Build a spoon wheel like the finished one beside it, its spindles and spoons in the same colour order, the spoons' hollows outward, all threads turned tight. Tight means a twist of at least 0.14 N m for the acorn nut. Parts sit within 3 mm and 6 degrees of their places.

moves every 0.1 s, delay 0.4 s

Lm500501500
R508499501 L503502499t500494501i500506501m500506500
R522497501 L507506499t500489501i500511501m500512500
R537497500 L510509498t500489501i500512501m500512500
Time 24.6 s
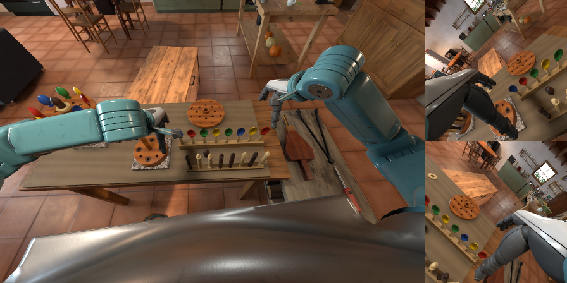C558 R544589335500600500487500599096t515488623i521606624m504606625e606576286 L460600319500600500513500401096t515512623i521394624m504394625e392562280

R548498499 L510510498t500488500i500512500m500512500
R547501497 L509509498t500488500i500511500m500512500
R540503494 L508508499t500488500i500511500m500512500
R534505492e529461463 L508508499t500488500i500511500m500512500
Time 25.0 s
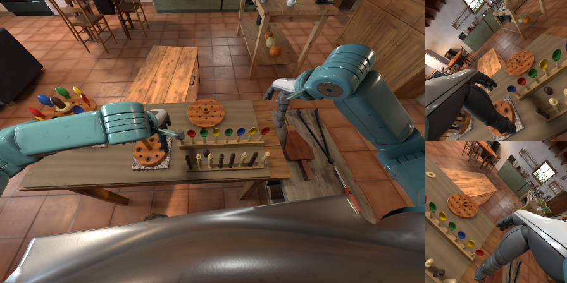C558 R550588336500600500487500599096t515488623i521606624m504606625e610575283 L462602319500600500513500401085t515504624i521404626m504403625e393562280

R530506492e523461467 L509508499t500489500i500511500m500512500
R526507492e512484471 L508508499t500490500i500512500m500512500
R523509491e502515471 L508508499t500491500i500506500m500505500
R524509490e496527471 L507508499t500497500i500505500m500504500
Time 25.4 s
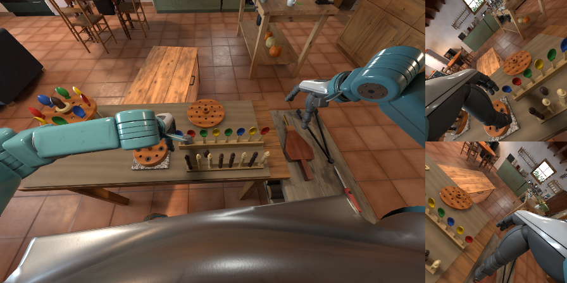C558 R569589334500600500487500599096t515488623i521606624m504606625e625564268 L466606318500600500513500401056t515489624i521418626m504418625e396565281

R528510487 L508508499t500497500
R535514481 L512511498t500498499i500504499
R541518476 L514515498t499500500i500501500
R544519473 L515516497t500499500i500499500
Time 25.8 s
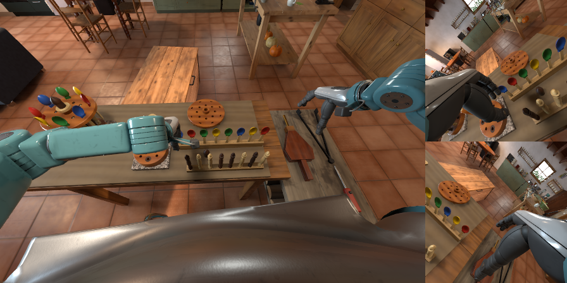C558 R579592331499600500487500599096t515488623i521606624m504606625e631558254 L469609318500600500513500401033t515477625i521430626m504429625e400568282

R541518473 L515516498i500499500
R533515477 L515517498
R523511484 L514516498t500499500
R512505492 L512514498e512506502
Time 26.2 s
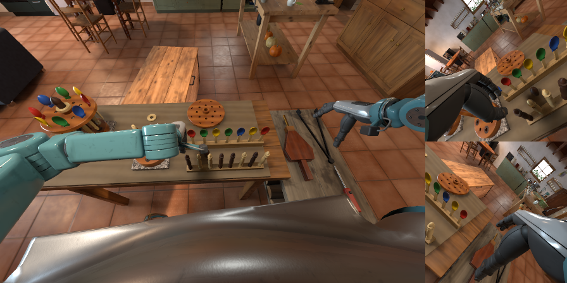C558 R595598322499600500487500599096t515488623i521606624m504606625e626571237 L474615317500600500513500401029t515476624i521433625m504431625e404571283

L511512498e510504502
L510511499
L509511498
L507510498
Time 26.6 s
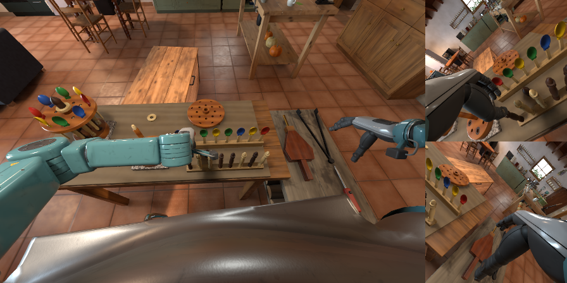C558 R607604314500600500487500599096t515488623i521606624m504606625e620576222 L481621316500600500513500401028t515475624i521432625m504431625e410576284

L505509499
L503508500
L502508500
L501508499
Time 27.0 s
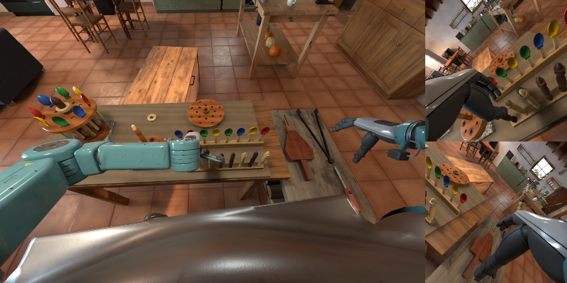C558 R608604313500600500487500599096t515488623i521606624m504606625e619576221 L485626315500600500513500401028t515475624i521432625m504431625e414578284

L501508499
L501508500
L500508500
L500508500
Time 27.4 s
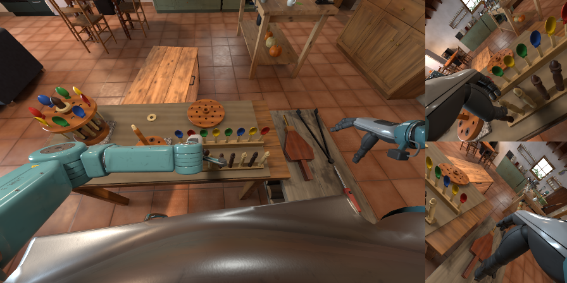C558 R608604313500600500487500599096t515488623i521606624m504606625e619576222 L486630315500600500513500401028t515475624i521432625m504431625e416580284

L500507500
L500504500
hold
hold
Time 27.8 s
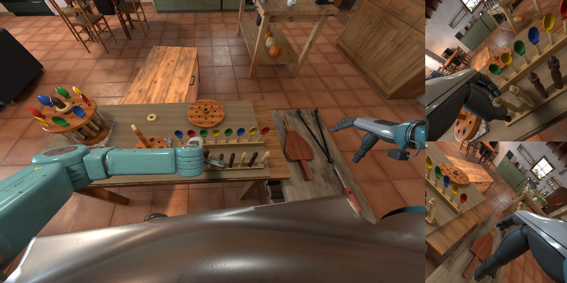C558 R608604313500600500487500599096t515488623i521606624m504606625e619576222 L486633315500600500513500401028t515475624i521432625m504431625e416581283

L500501500t500496500i500503500m500504500
L500502500500499500500t500495500i500504500m500505500
L500502500t500495500i500504500m500505500
Lt500496500i500505500m500505500
L500501500t500496500i500505500m500505500
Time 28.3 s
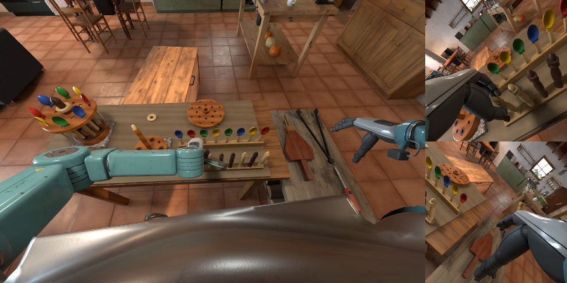C558 R608604313500600500487500599096t515488623i521606624m504606625e619576222 L486635315500600500513500401028t515475624i521432625m504432625e416582282

Lt500496500i500505500m500505500
Lt500501500i500503500m500506500
L500498500t500495498i500503499m500502499
L500489500t501488496i500506498m500502498e499494505
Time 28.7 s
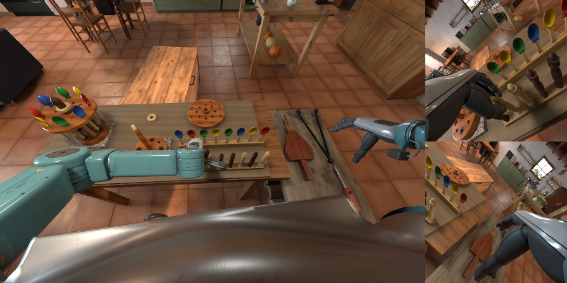C558 R608604313500600500487500599096t515488623i521606624m504606625e619576222 L486635315500600500514500401016t515469624i521438625m504438626e416582282

L499480500t501482494i499508497m500503497e498491507
L498480498t501484495e497492505
L496484494t500490498i499506498
L488484486i500506498
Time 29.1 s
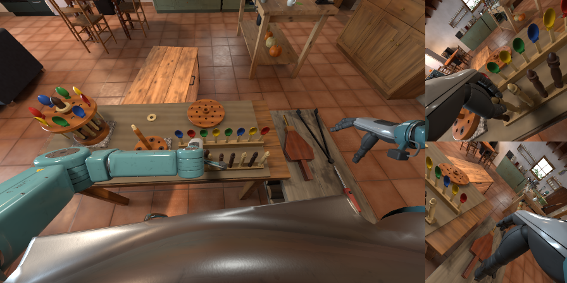C558 R608604313500600500487500599096t515488623i521606624m504606625e619576222 L486635315500600500514500401012t516469624i521441625m504441626e416582282

L479482479
L470484481t501490497m500504499
L463487489501500500500t501488496i500507497e464487487
L456492499t501487495i499508497m501505498e456481482
